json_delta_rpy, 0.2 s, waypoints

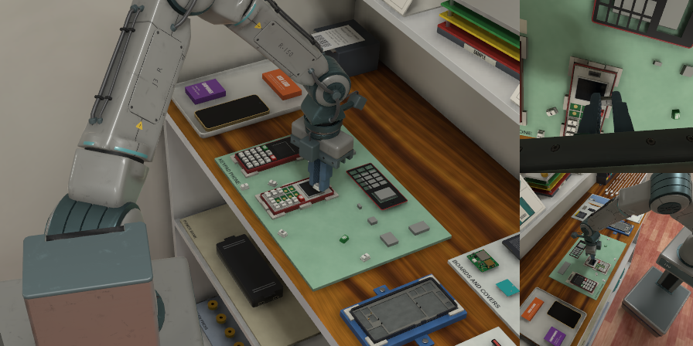R 377 -403 51, 0 0 -100, -82 -57 0, 13. Base. Camera -818 -54 1094, 76 -15 -64, -19 -98 0

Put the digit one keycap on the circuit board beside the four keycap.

{"arm": {"position": {"x": 19.4, "y": 44.3, "z": -4.1}, "rotation": {"roll": 0.0, "pitch": 0.5, "yaw": -15.0}, "grip": 0.10}}
